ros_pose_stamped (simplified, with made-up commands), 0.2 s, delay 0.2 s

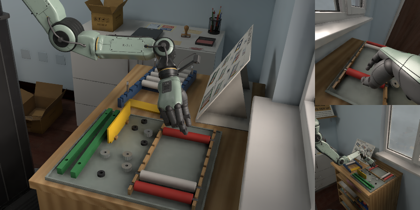R 747 134 61, 41 12 -90, 27 -96 0, 15, tips 20 32 149, 20 80 150, 8 52 89, -14 49 79. Base. Camera 1153 -718 668, -45 74 -49, 84 54 4
pose: {position: {x: 0.7473, y: 0.1341, z: 0.0613}, orientation: {x: -0.967, y: -0.132, z: -0.216, w: 0.031}}
gripper: {position: 0.0150}
thumb: {thumb_x: 0.0200, thumb_y: 0.0321, thumb_z: 0.1489}
index: {index_x: 0.0202, index_y: 0.0800, index_z: 0.1502}
middle: {middle_x: 0.0079, middle_y: 0.0524, middle_z: 0.0893}
ring: {ring_x: -0.0136, ring_y: 0.0488, ring_z: 0.0794}
base: {forward: 0.0000, left: 0.0000, turn_left: 0.000}

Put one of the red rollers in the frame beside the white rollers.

pose: {position: {x: 0.7477, y: 0.1349, z: 0.0592}, orientation: {x: -0.967, y: -0.132, z: -0.216, w: 0.031}}
gripper: {position: 0.0151}
thumb: {thumb_x: 0.0198, thumb_y: 0.0313, thumb_z: 0.1488}
index: {index_x: 0.0201, index_y: 0.0798, index_z: 0.1502}
middle: {middle_x: 0.0078, middle_y: 0.0526, middle_z: 0.0896}
ring: {ring_x: -0.0136, ring_y: 0.0490, ring_z: 0.0791}
